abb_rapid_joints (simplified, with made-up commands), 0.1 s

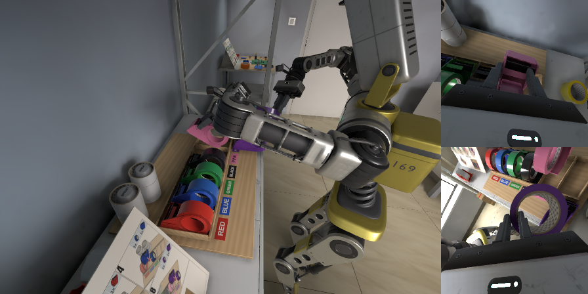R joints 122 60 -106 131 124 -44 0, 337 -59 255, 10 72 -68, 90 -36 -25, 17. L joints 106 22 -106 94 58 -85 101, 584 121 196, 66 30 -69, 43 -90 2, 50. Torso joints 448. Base. Camera 115 680 605, 45 -67 -59, -83 -56 1
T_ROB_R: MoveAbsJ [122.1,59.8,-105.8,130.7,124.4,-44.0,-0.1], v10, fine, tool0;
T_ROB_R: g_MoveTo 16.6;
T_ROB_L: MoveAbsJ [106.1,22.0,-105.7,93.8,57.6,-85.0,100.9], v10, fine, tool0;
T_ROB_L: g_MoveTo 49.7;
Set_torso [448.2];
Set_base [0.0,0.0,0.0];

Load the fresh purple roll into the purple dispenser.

T_ROB_R: MoveAbsJ [117.7,71.7,-104.5,128.7,132.1,-48.1,-14.7], v500, fine, tool0;
T_ROB_R: g_MoveTo 0.0;
T_ROB_L: MoveAbsJ [103.1,22.0,-107.0,94.0,55.6,-83.5,104.1], v200, fine, tool0;
T_ROB_L: g_MoveTo 30.0;
Set_base [0.0,0.1,0.0];
